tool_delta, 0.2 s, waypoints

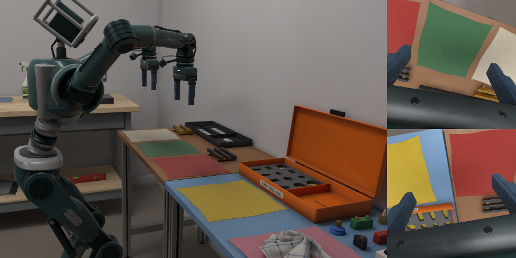R -29 217 1429, 0 100 0, -46 0 89, 110. L -199 211 1772, 0 100 0, -45 0 89, 110. Base. Camera 526, 1 23 97, 100 -3 0

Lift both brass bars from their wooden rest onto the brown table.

R500500500 L500500500 B513528495
